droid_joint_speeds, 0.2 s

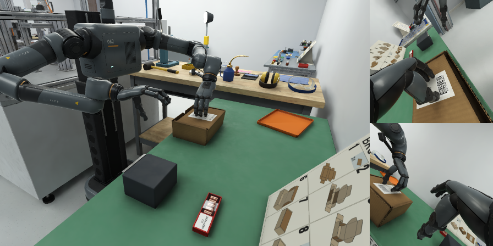R joints -20 73 -14 131 -45 -13 104, 490 -191 983, 61 30 -74, 67 31 68, 96, tips 16 -13 122, 29 106 123, 6 107 125, -18 107 121. L joints 61 54 -62 105 90 -53 -18, 562 31 916, -1 -2 -100, -25 97 -1, 39, tips 17 -19 124, 26 -74 124, 6 -74 124, -15 -74 121. Torso joints 637. Base. Camera 948 -728 1275, -47 76 -44, 84 54 3

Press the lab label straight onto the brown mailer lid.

[0.02, -0.01, -0.01, -0.02, 0.00, 0.01, 0.00, 0.00, 0.000, 0.000, 0.000, 0.000, 0.000, 0.000, 0.000, 0.000, 0.000, 0.000, 0.000, 0.000, -0.06, -0.07, -0.04, -0.10, -0.05, 0.05, -0.07, 0.60, 0.000, 0.000, 0.000, 0.000, 0.000, 0.000, 0.000, 0.000, 0.000, 0.000, 0.000, 0.000, 0.000, 0.000, 0.000, 0.00]
